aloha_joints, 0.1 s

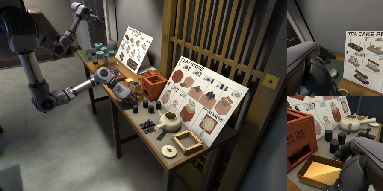R joints -6 3 104 -36 -71 104, 455 -386 30, 53 1 -85, 2 -100 0, 55, tips 15 11 124, 24 81 125, 5 82 125, -12 41 57, -27 38 52. L joints 39 -13 100 -22 -90 35, 645 210 294, 30 -24 -92, -82 -56 -12, 96, tips 15 12 123, 26 -105 124, 5 -106 125, -16 -106 122, -40 -102 103. Torso joints 778. Base. Camera -120 -1111 646, 57 62 -54, 73 -68 0
[0.686, -0.234, 1.737, -0.376, -1.578, 0.604, 1.00, 0.015, 0.012, 0.123, 0.026, -0.105, 0.124, 0.005, -0.106, 0.125, -0.016, -0.106, 0.122, -0.040, -0.102, 0.103, -0.107, 0.044, 1.823, -0.637, -1.240, 1.818, 0.57, 0.015, 0.011, 0.124, 0.024, 0.081, 0.125, 0.005, 0.082, 0.125, -0.012, 0.041, 0.057, -0.027, 0.038, 0.052, 0.778, 0.000, 0.000, 0.000]

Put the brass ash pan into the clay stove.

[0.686, -0.234, 1.737, -0.376, -1.578, 0.604, 1.00, 0.015, 0.012, 0.123, 0.026, -0.105, 0.124, 0.005, -0.106, 0.125, -0.016, -0.106, 0.122, -0.040, -0.102, 0.103, -0.057, 0.024, 1.792, -0.687, -1.294, 1.863, 0.42, 0.016, 0.025, 0.123, 0.023, 0.074, 0.125, 0.005, 0.076, 0.124, -0.011, 0.041, 0.057, -0.027, 0.039, 0.052, 0.778, 0.000, 0.000, 0.000]
